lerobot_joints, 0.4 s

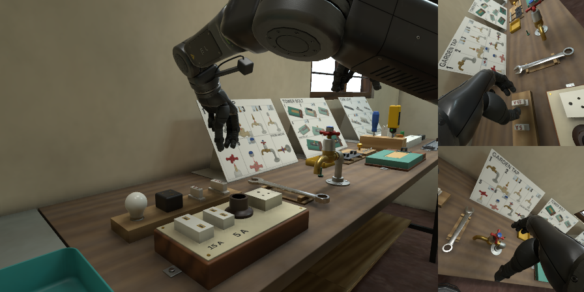R joints 135 11 -84 98 -90 96 -93, 434 49 299, 0 0 -100, 100 0 0, 96, tips 15 -12 123, 21 106 124, 4 106 125, -13 107 122, -28 104 102. L joints -36 121 39 76 144 -65 -59, 539 386 164, -1 1 -100, -53 85 1, 34, tips 15 -22 124, 24 -71 126, 6 -71 125, -10 -40 66, -21 -39 60. Torso joints 185. Camera -34 746 276, 85 -50 -17, -51 -86 -1
{"right_j1.pos": 135.0, "right_j2.pos": 11.2, "right_j3.pos": -83.9, "right_j4.pos": 98.2, "right_j5.pos": -90.3, "right_j6.pos": 96.0, "right_j7.pos": -93.1, "right_grip.pos": 100, "right_thumb_x.pos": 14.9, "right_thumb_y.pos": -12.0, "right_thumb_z.pos": 123.1, "right_index_x.pos": 21.1, "right_index_y.pos": 105.6, "right_index_z.pos": 124.2, "right_middle_x.pos": 3.9, "right_middle_y.pos": 106.3, "right_middle_z.pos": 125.3, "right_ring_x.pos": -12.6, "right_ring_y.pos": 106.7, "right_ring_z.pos": 121.6, "right_little_x.pos": -28.2, "right_little_y.pos": 104.3, "right_little_z.pos": 102.2, "left_j1.pos": -35.6, "left_j2.pos": 121.4, "left_j3.pos": 39.3, "left_j4.pos": 76.3, "left_j5.pos": 144.2, "left_j6.pos": -65.0, "left_j7.pos": -58.8, "left_grip.pos": 36, "left_thumb_x.pos": 15.1, "left_thumb_y.pos": -22.1, "left_thumb_z.pos": 124.4, "left_index_x.pos": 23.8, "left_index_y.pos": -71.5, "left_index_z.pos": 125.7, "left_middle_x.pos": 5.8, "left_middle_y.pos": -71.5, "left_middle_z.pos": 125.4, "left_ring_x.pos": -9.7, "left_ring_y.pos": -40.3, "left_ring_z.pos": 66.3, "left_little_x.pos": -21.0, "left_little_y.pos": -38.7, "left_little_z.pos": 60.0, "t1.pos": 184.9}

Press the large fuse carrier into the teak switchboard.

{"right_j1.pos": 135.1, "right_j2.pos": 11.2, "right_j3.pos": -83.8, "right_j4.pos": 98.3, "right_j5.pos": -90.2, "right_j6.pos": 96.1, "right_j7.pos": -92.9, "right_grip.pos": 100, "right_thumb_x.pos": 14.9, "right_thumb_y.pos": -12.0, "right_thumb_z.pos": 123.1, "right_index_x.pos": 21.1, "right_index_y.pos": 105.6, "right_index_z.pos": 124.2, "right_middle_x.pos": 3.9, "right_middle_y.pos": 106.3, "right_middle_z.pos": 125.3, "right_ring_x.pos": -12.6, "right_ring_y.pos": 106.7, "right_ring_z.pos": 121.6, "right_little_x.pos": -28.2, "right_little_y.pos": 104.3, "right_little_z.pos": 102.2, "left_j1.pos": -58.3, "left_j2.pos": 133.0, "left_j3.pos": 49.1, "left_j4.pos": 53.0, "left_j5.pos": 154.3, "left_j6.pos": -75.9, "left_j7.pos": -86.6, "left_grip.pos": 29, "left_thumb_x.pos": 15.6, "left_thumb_y.pos": -27.4, "left_thumb_z.pos": 123.4, "left_index_x.pos": 23.3, "left_index_y.pos": -67.5, "left_index_z.pos": 124.7, "left_middle_x.pos": 5.8, "left_middle_y.pos": -67.9, "left_middle_z.pos": 124.4, "left_ring_x.pos": -9.7, "left_ring_y.pos": -40.4, "left_ring_z.pos": 65.2, "left_little_x.pos": -20.9, "left_little_y.pos": -38.7, "left_little_z.pos": 59.5, "t1.pos": 184.9}
